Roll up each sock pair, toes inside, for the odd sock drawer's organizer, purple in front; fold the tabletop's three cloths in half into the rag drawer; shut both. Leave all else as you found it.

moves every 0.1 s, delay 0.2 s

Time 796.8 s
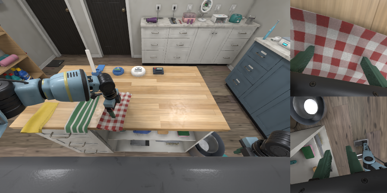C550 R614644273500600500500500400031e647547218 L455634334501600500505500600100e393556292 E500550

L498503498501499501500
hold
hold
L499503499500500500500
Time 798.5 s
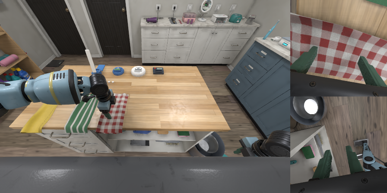C550 R614644273500600500500500400031e647547217 L449626328498600506499494600077e386551287 E500550

L477481486508500503500
L474487485508499503495
L468493482508499503500
L463497480508499503494
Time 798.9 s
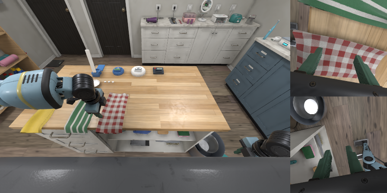C550 R614643273500600500500500400031e647547217 L440618322494598519500481598063e375547278 E500550

L462499479507499503500
L462500479507499504495
L462500479508499504500
L461500478508499504495
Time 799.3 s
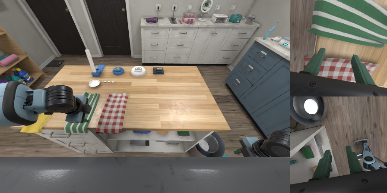C550 R614643273500600500500500400031e647547217 L425617315490595529499471596052e366547265 E500550

L461501478508499503500
L463502479507498503497
L463506479507498504500
L464511480507499503500
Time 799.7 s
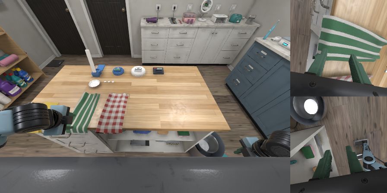C550 R614643273500600500500500400031e647547217 L407617304484590541499458591044e355547237 E500550

L465515480506499503500
L465517479506498503500e500496457
L466517480506498503500e502496458
L466517480506498502497e505496462
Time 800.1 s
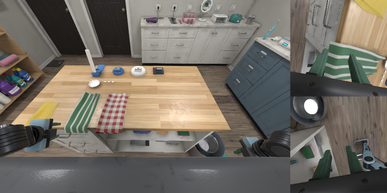C550 R614643273500600500500500400031e647547217 L391623295479584549500450586044e354545217 E500550

L467520481506498502500
L469522483507499502500
L476529488507499502500
L483535492508499501500e497504514
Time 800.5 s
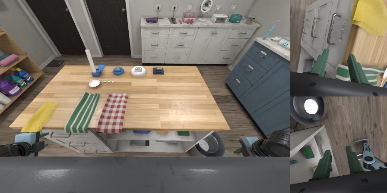C550 R614644273500600500500500400031e647547218 L377632287475579557500441581041e356544203 E500550

L488538496508500500500e494503533
L489540497508501500500e494508544
L491541499508500500500
L493541500507500500500
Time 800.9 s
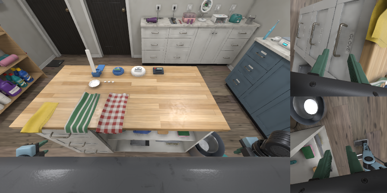C550 R614644273500600500500500400031e647547218 L370648284474571565500432574041e354546215 E500550

L496542501506500500500e505531542
L498542501504500500500e508536531
L499546500504499500500e511541525
L499542501504499500500
